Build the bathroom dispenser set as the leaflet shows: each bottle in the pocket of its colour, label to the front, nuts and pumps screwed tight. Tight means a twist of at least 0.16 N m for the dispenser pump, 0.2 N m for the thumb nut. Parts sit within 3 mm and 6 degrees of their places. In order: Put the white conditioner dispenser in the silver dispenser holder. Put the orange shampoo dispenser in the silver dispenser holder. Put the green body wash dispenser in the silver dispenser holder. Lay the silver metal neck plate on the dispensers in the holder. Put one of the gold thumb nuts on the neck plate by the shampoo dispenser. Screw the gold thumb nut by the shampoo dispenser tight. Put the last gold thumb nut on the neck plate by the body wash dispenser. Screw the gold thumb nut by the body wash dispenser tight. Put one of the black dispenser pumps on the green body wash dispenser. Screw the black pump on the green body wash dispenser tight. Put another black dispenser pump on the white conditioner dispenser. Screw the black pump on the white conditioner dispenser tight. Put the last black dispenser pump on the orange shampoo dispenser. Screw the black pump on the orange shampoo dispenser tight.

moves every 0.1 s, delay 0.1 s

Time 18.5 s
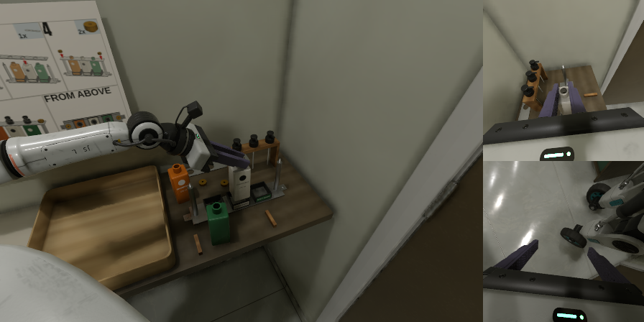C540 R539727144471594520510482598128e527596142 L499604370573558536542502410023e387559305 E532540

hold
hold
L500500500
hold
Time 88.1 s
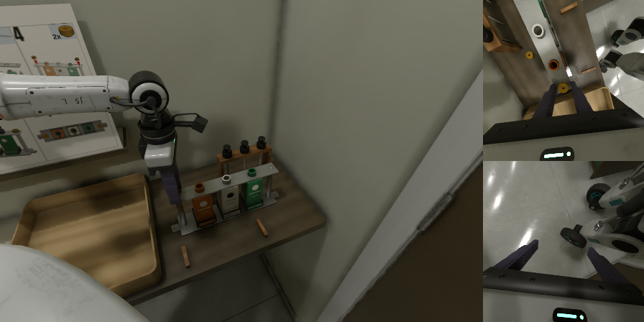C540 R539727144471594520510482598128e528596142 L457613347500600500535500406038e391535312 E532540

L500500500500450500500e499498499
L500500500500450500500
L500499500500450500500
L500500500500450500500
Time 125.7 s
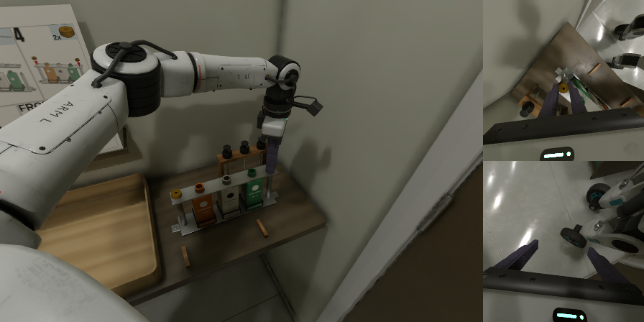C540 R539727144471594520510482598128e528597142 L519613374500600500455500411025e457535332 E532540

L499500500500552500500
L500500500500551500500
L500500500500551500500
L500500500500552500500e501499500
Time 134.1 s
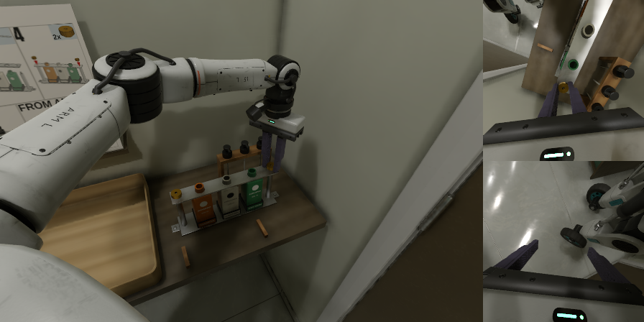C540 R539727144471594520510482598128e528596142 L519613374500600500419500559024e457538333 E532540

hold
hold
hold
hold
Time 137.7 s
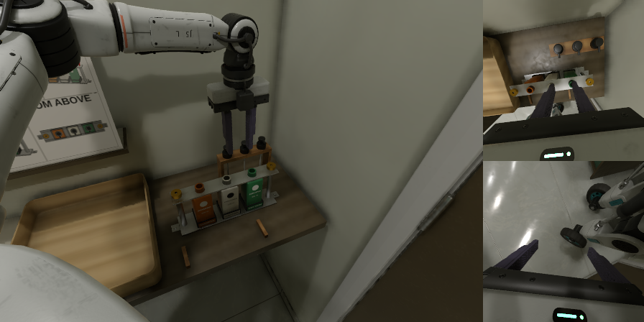C540 R539727144471594520510482598128e528596142 L496594370501600500592499540043e433519329 E532540

B504500500
B517500500
B532500500
B542500500
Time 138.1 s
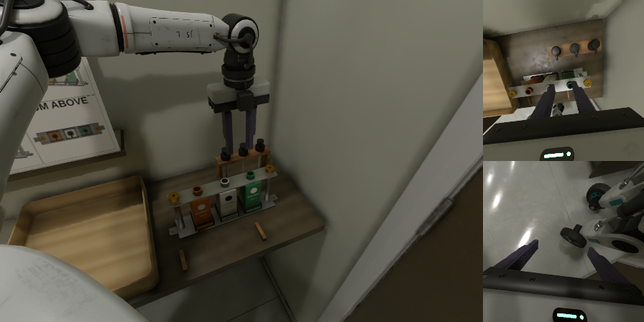C540 R539727144471594520510482598128e528597142 L497594370501600500592499540043e434519330 E532540

B542500500
B532500500
B515500500
hold
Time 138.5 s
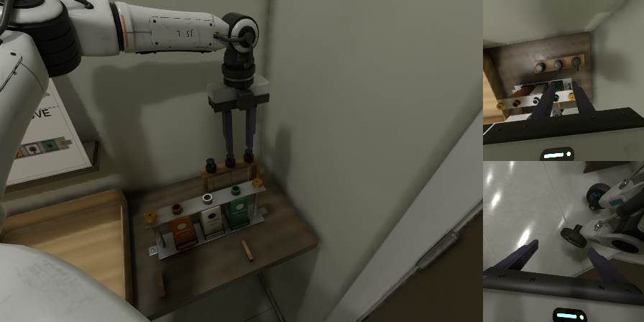C540 R539727143471594519510483598128e527596141 L496594370500600500592500540043e433518328 E532540

hold
hold
hold
hold
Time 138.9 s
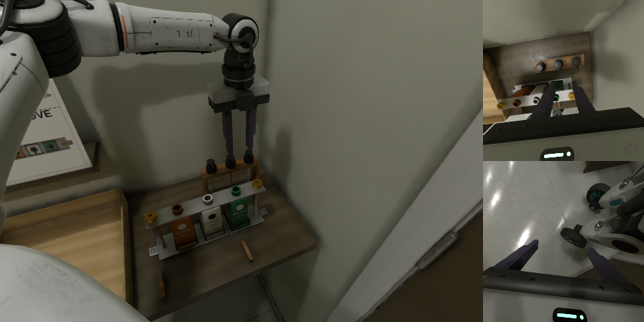C540 R539727144471594520510483598128e528596142 L497594370500600500592500540043e434519329 E532540

hold
L505506511500500500504
L510513523
L513519531
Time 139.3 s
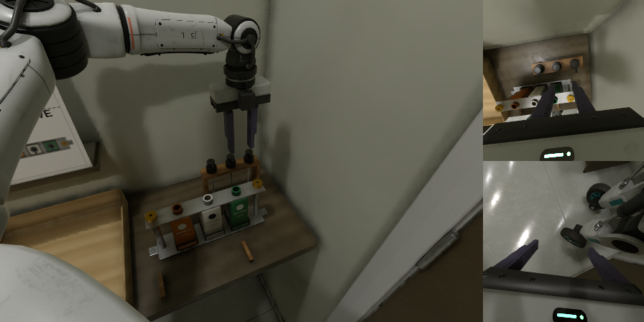C540 R539727144471594520510482598128e528596142 L499597375500600500592500540043e439521331 E532540

L513521533
L511521526
L507519516501500500500
L503512508
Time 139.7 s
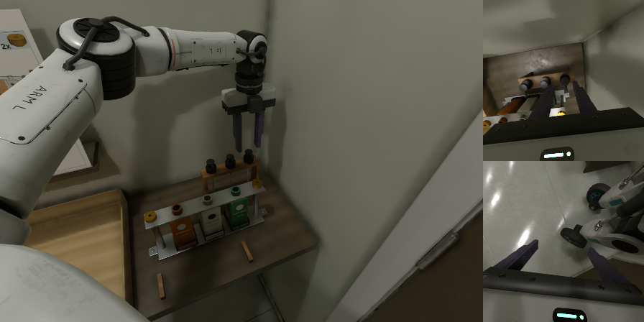C540 R539727144471594520510483598128e528596142 L503606386500600499592500540047e452529332 E532540

hold
hold
hold
hold
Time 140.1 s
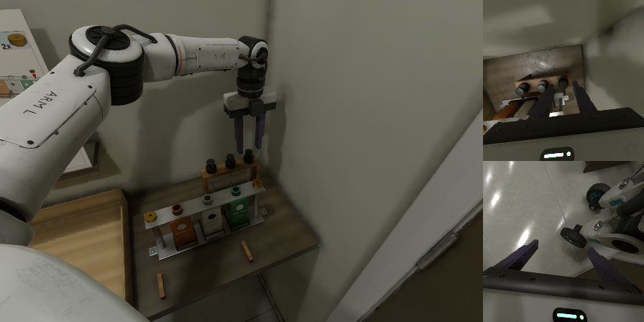C540 R539727144471594520510482598128e528596142 L503607387500600500592500540047e452530332 E532540

hold
hold
L500509501
L500517501
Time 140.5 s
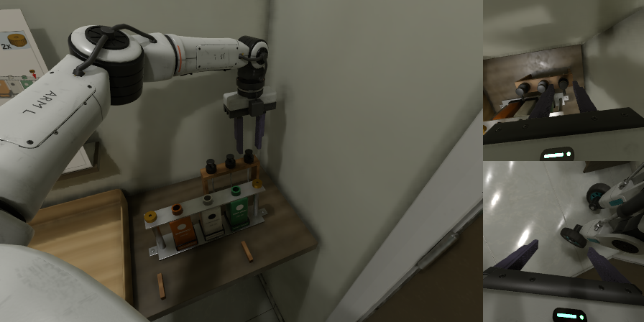C540 R539727144471594520510482598128e528596142 L503608387500600500592500540047e452530333 E532540

L500519500
L500515500
L500512500
L500509500
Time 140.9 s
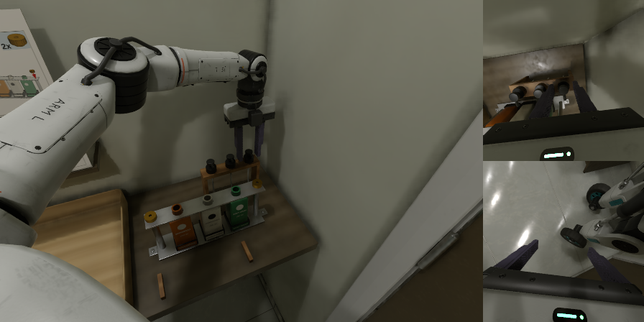C540 R539727144471594520510482598128e528596142 L503615387500600500592500540047e453534333 E532540

L500505500
hold
hold
hold
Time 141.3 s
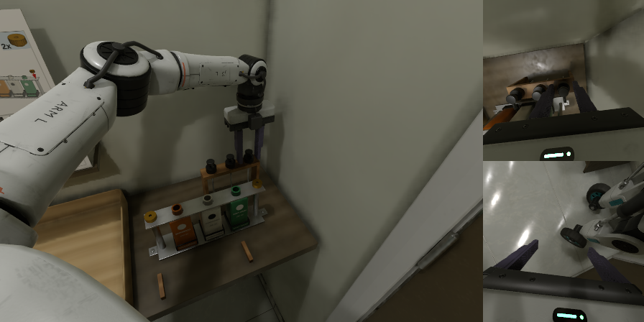C540 R539727144471594520510482598128e528596142 L503617387500600500592500540047e453534333 E532540

hold
L500500500500501500460
L500500500500501500460
L500500500500500500460
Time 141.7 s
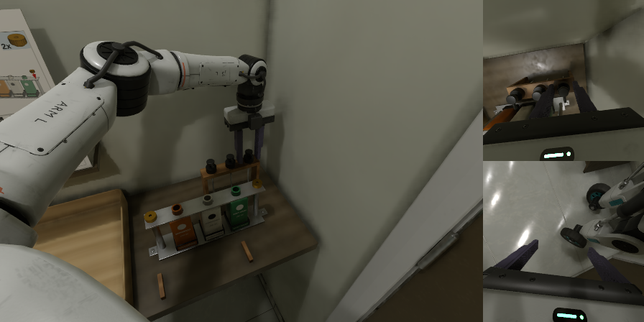C540 R539727144471594520510482598128e528596142 L503617387500600500592500539044e453534333 E532540

L500500500500500500460
L500500500500500500490
L500500500500500500490
L500495500500500500490
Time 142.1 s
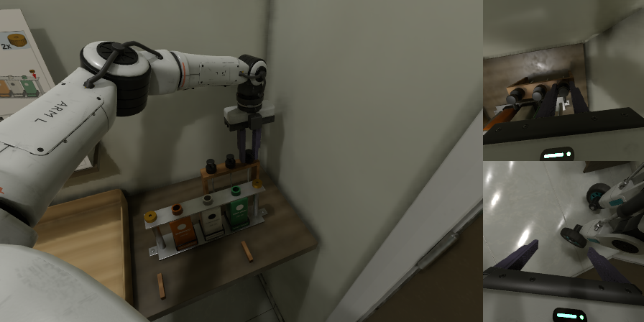C540 R539727144471594520510482598128e528596142 L503617387500600500592500539030e453534333 E532540

L500486500
L500476500
L500468500
L500461500
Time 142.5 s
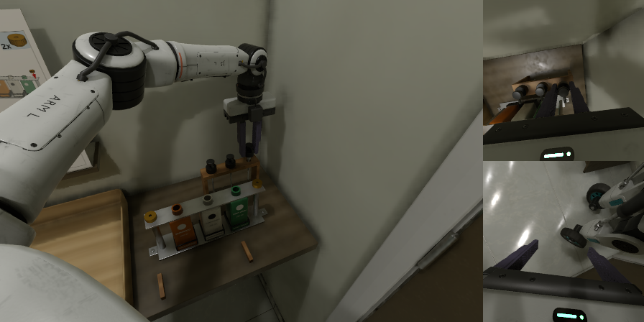C540 R539727144471594520510482598128e528596142 L503607387500600500592500539030e452530332 E532540

L500454500
L499452496
L498454489
L495462478500499501500e482475494
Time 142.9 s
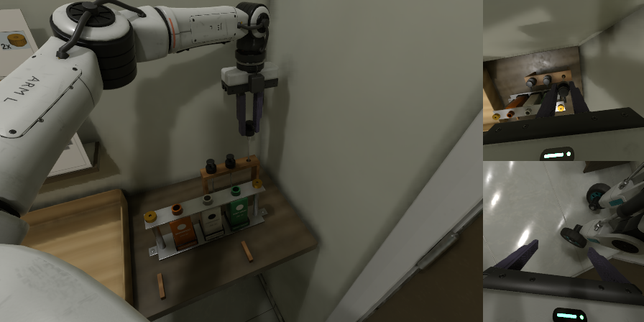C540 R539727144471594520510482598128e528596142 L503586385500600500592499539030e450521331 E532540

L491473466499498501500e470475492
L489481457499498500500
L488487453499498500500
L488493453499498500500
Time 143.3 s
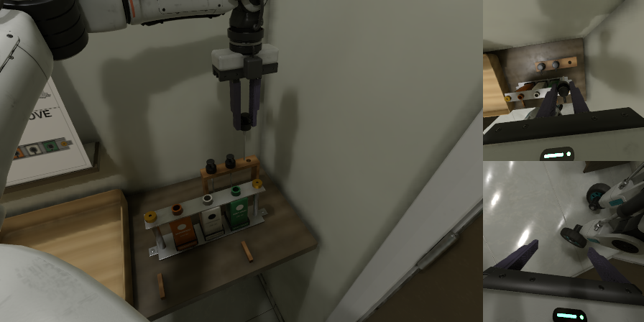C540 R539727144471594520510482598128e528596142 L499577368500600501591499542030e435511327 E532540

L489498454
L491504462498499500500
L494510475
L498511487
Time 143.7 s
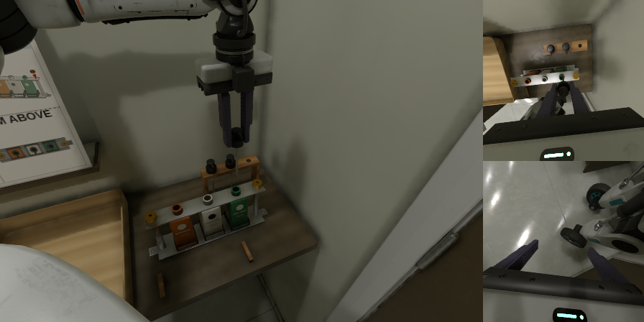C540 R539727144471594520510482598128e528596142 L495578352500600501590499543030e424511324 E532540

hold
L500502499
hold
hold
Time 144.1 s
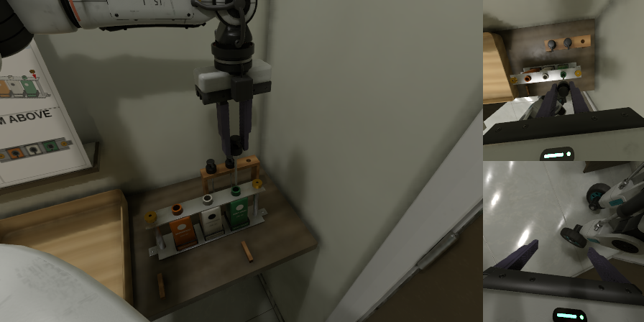C540 R539727144471594520510482598128e528596142 L495580350500600500590500543030e424511324 E532540

hold
hold
hold
L499516501
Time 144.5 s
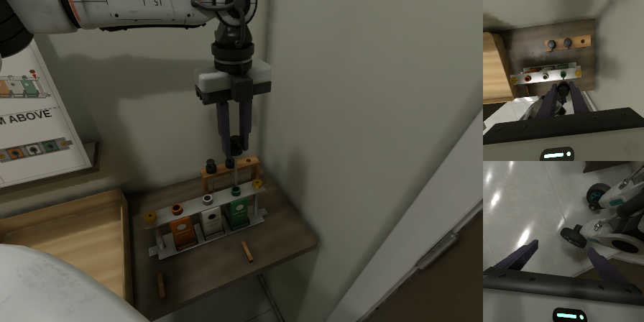C540 R539727144471594520510482598128e528596142 L495580350500600500590500543030e424511324 E532540

L499532501
L500541501
L500542500e500511504
L500539500
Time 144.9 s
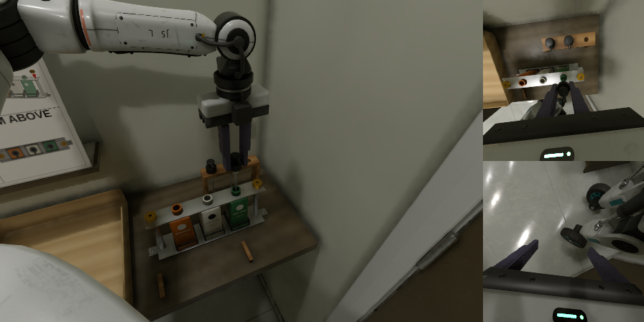C540 R539727144471594520510482598128e528596142 L494596350500600500590500543030e424517326 E532540

L500533500
L500526500
L500519500
L500510500
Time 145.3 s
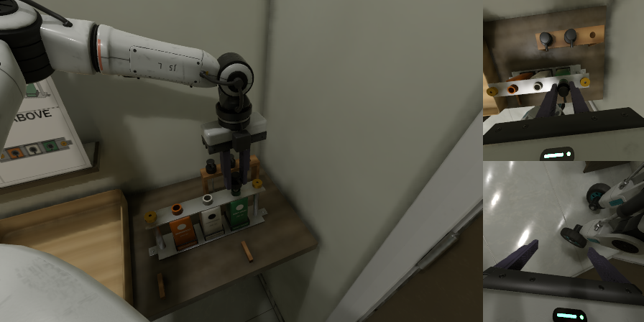C540 R539727144471594520510482598128e528596142 L494608351500600500590500543030e425521328 E532540

hold
hold
hold
hold
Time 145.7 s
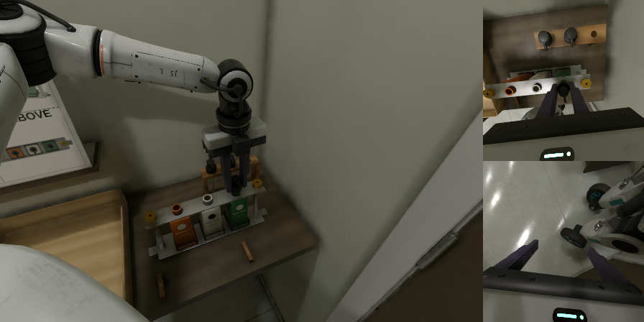C540 R539727144471594520510482598128e528596142 L494609350500600500590500543030e425521328 E532540

hold
hold
L500502500
L500505500
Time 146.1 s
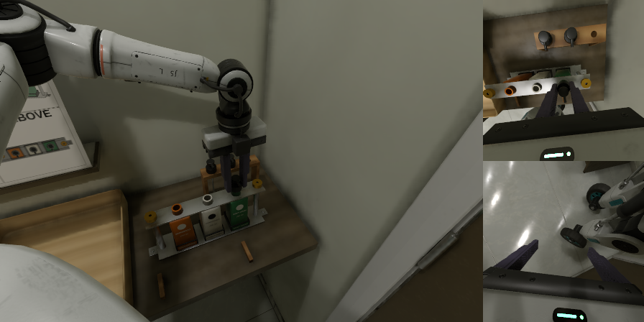C540 R539727144471594520510482598128e528596142 L494609350500600500590500543030e425521328 E532540

L500506500
L500506500
hold
hold
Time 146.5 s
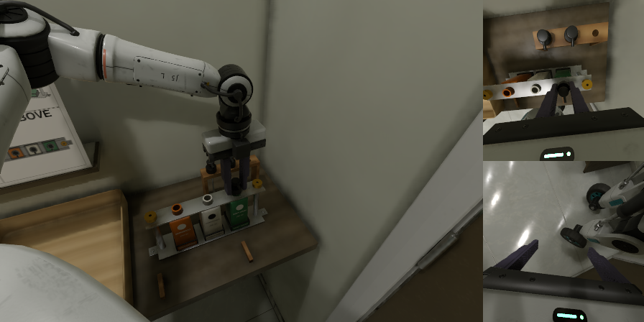C540 R539727144471594520510482598128e528596142 L494611350500600500590500543030e426522329 E532540

hold
hold
hold
L500501500500523500500
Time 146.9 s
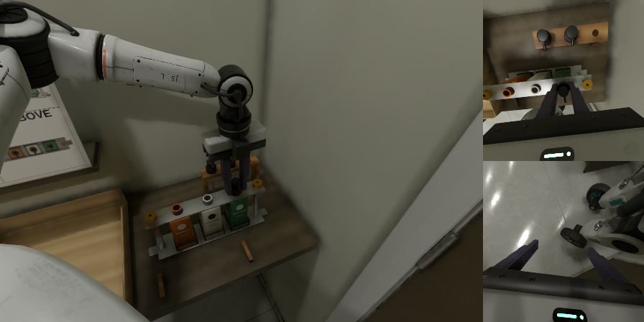C540 R539727144471594520510482598128e528596142 L494611350500600500590500543030e426522329 E532540

L501501500500546500500
L500501500500553500500e500503501
L500501500500554500500
L500501499500554500500
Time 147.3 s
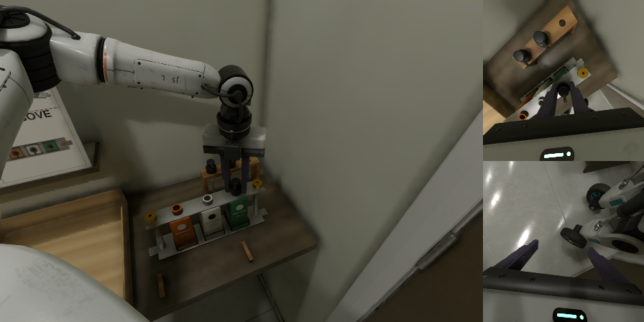C540 R539727144471594520510482598128e528597142 L495612351500600500595500469030e425524329 E532540

L500501499500554500500
L500501500500554500500e499502500
L500501500500554500500
L500501500500555500500
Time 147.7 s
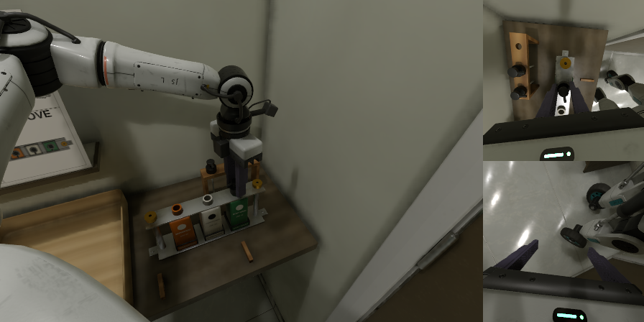C540 R539727144471594520510482598128e528596142 L495611350500600500542500409030e425526329 E532540

L500501499500555500500
L500501499500554500500e502503501
L500501499500554500500
L500501500500554500500
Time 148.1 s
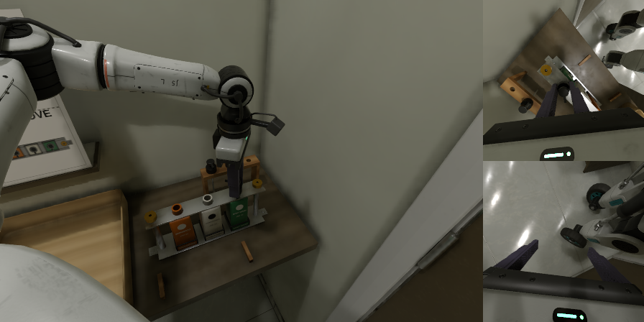C540 R539727144471594520510482598128e528596142 L495611350500600500461500408030e424527329 E532540

L500501500500554500500e499501500
L500501500500554500500
L500501500500554500500
L499501500500554500500
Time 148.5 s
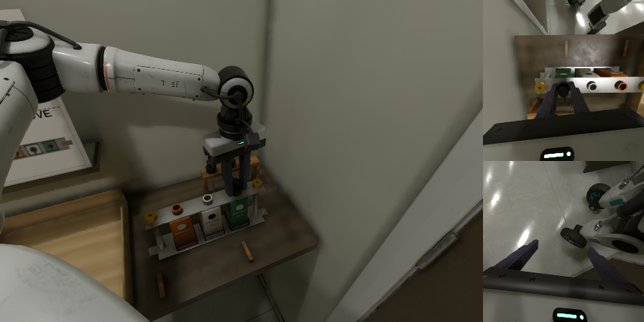C540 R539727144471594520510482598128e528596142 L495612350500600500406500467030e424529330 E532540

L499501500500554500500e499501500
L500501500500554500500
L500501500500555500500
L500501500500554500500
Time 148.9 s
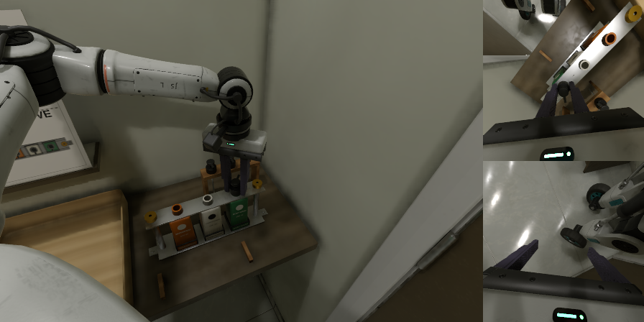C540 R539727144471594520510482598128e528597142 L494612350500600500412500548030e423530330 E532540

L500501500500550500500e500501500
L500501500500531500500
L500501500500511500500
hold
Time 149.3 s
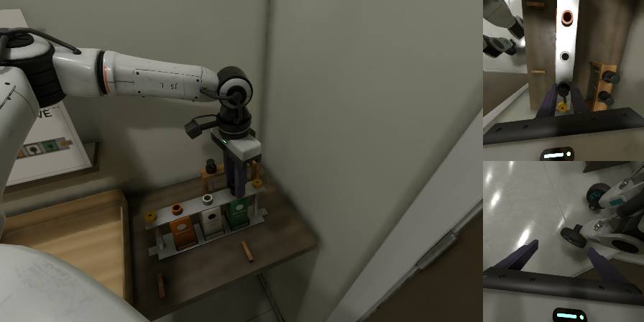C540 R539727144471594520510482598128e528596142 L494612350500600500444500583030e423530330 E532540

hold
L500501500500500500531
hold
hold
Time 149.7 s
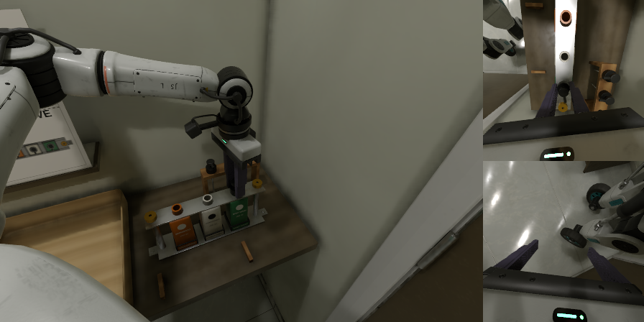C540 R539727144471594520510482598128e528596142 L494612350500600500445500583030e423530330 E532540

hold
hold
hold
L500500500500496500500
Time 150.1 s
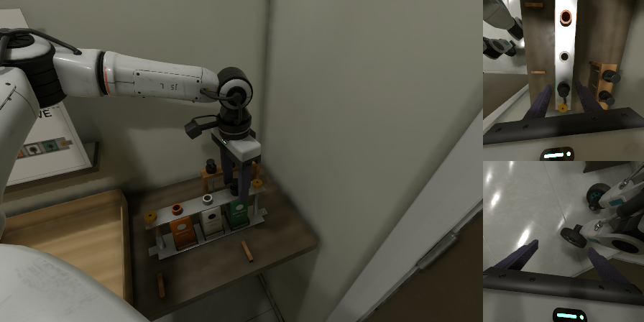C540 R539727144471594520510482598128e528596142 L494612350500600500445500583061e423530330 E532540

L500500500500477500500
L500500500500457500500
L500500500500448500500e502496500
L500499500500447500500
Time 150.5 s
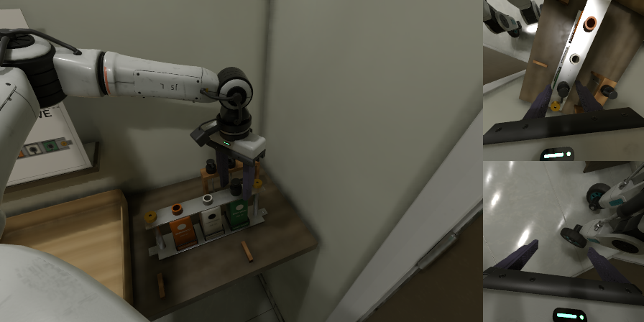C540 R539727144471594520510482598128e528596142 L494612350500600500409500542061e424530330 E532540

L500499500500446500500
L500500500500446500500
L501500500500447499500e500495499
L501500500500447499500
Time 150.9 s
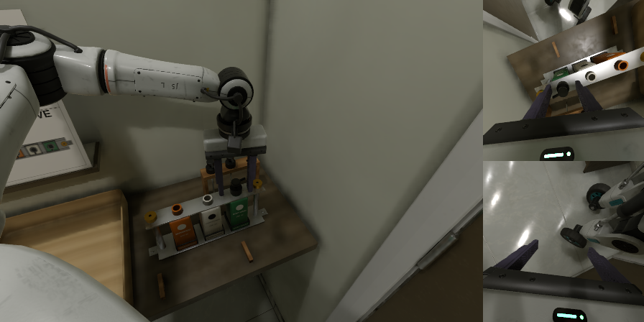C540 R539727144471594520510482598128e528596142 L494612350500600500407500462061e424528329 E532540

L500499500500446500500
L499500500500446500500
L500500500500447500500
L500500500500447500500e500495499
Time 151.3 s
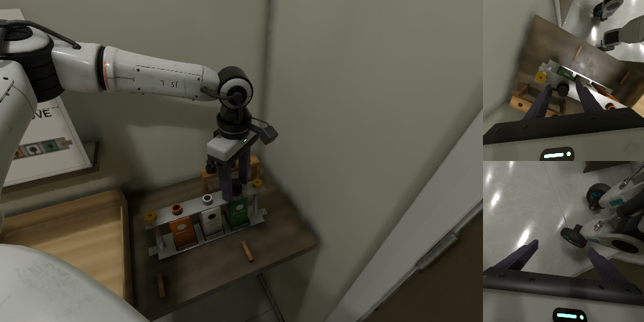C540 R539727144471594520510482598128e528596142 L494612350500600500465500406061e424528329 E532540

L500500500500446500500
L500500500500446500500
L500500500500447500500
L500500500500447500500e500495499
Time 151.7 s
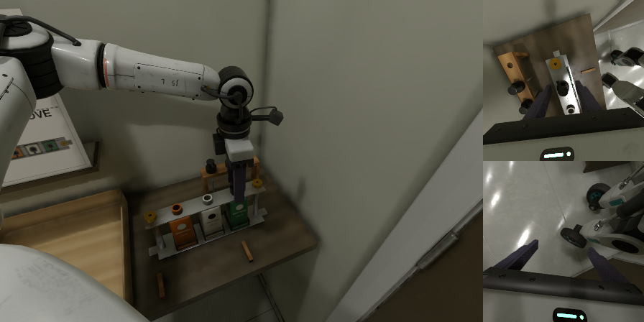C540 R539727144471594520510482598128e528596142 L494612350500600500545500411061e425526329 E532540

L500500500500447500500
L501499500500450500500
L500500500500469500500
hold
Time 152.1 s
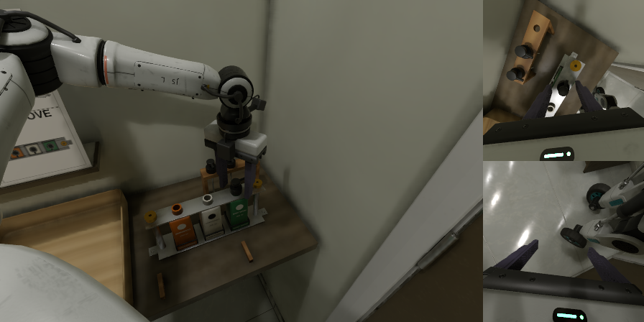C540 R539727144471594520510482598128e528596142 L494612350500600500591500458061e425525329 E532540

hold
L501500500500500500500
hold
L500500500
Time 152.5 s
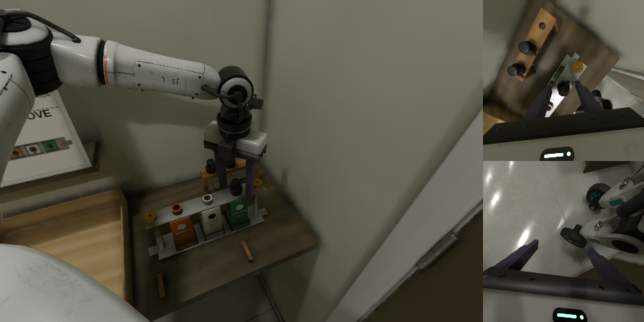C540 R539727144471594520510482598128e528596142 L495612350500600500591500459061e425525329 E532540

hold
hold
hold
hold
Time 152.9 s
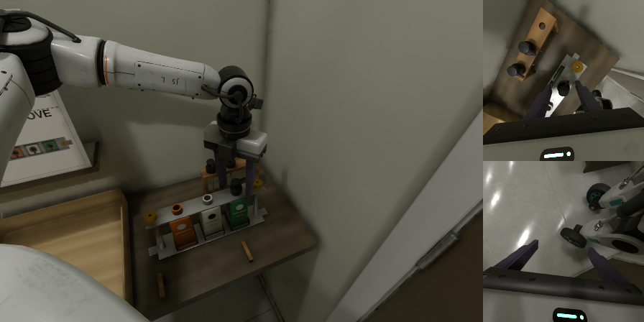C540 R539727144471594520510482598128e528596142 L494612350500600500591500459061e425525329 E532540

hold
L499500500500500500460
L499500500500500500460
L500500500500500500460
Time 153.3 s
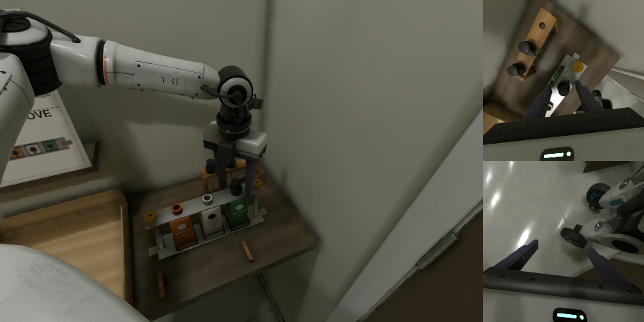C540 R539727144471594520510482598128e528596142 L494612350500600500591500459060e425525329 E532540

hold
L500500500500500500462
L500500500
L500500500500512500500
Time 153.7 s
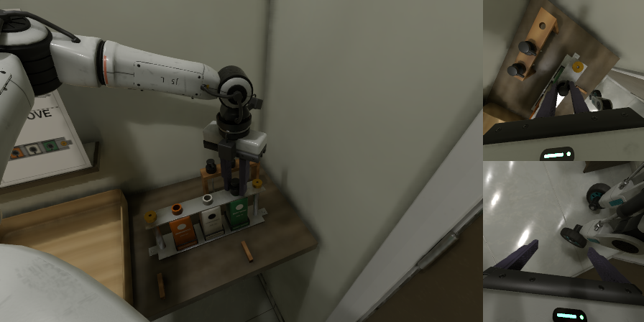C540 R539727144471594520510482598128e528596142 L494612350500600500591500459030e425525329 E532540

L500500500500534500500e500499500
L500500500500549500500
L500500499500553500500
L500500499500553500500
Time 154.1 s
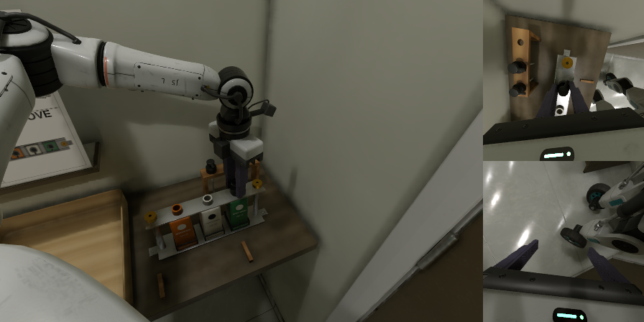C540 R539727144471594520510482598128e528596142 L494612350500600500548500412030e425526329 E532540

L500500500500554500500e498503500
L500500500499554500500
L500500500499553500500
L500501499499553500500e499501500
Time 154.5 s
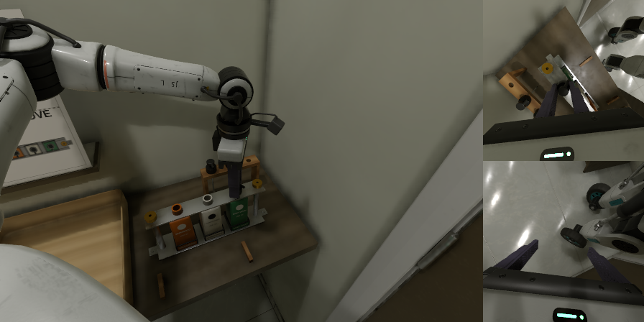C540 R539727144471594520510482598128e528596142 L494612350500600500469500405030e424528329 E532540

L500500499500554500500
L500500499500554500500
L500500500499554500500
L500500500499554500500e500500500
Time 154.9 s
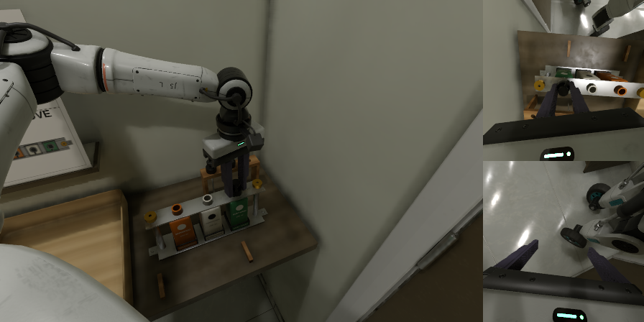C540 R539727144471594520510482598128e528596142 L494612350500600500409501459030e423529329 E532540

L500500499500553501500
L500500499500553501500
L499500499500554501500
L499500500500554500500
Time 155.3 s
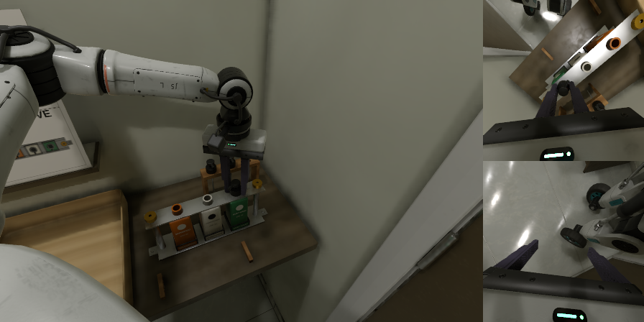C540 R539727144471594520510483598128e528596142 L494612350500600500408500538030e423530330 E532540

L499500500500554500500e500501500
L499500500500541500500
L500500500500519501500
L500500500500505501500
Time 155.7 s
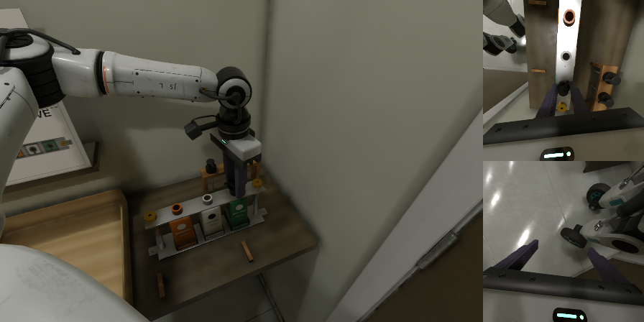C540 R539727144471594520510482598128e528596142 L494612350500600500444500583030e423530330 E532540

hold
hold
L499500500500500500531
hold
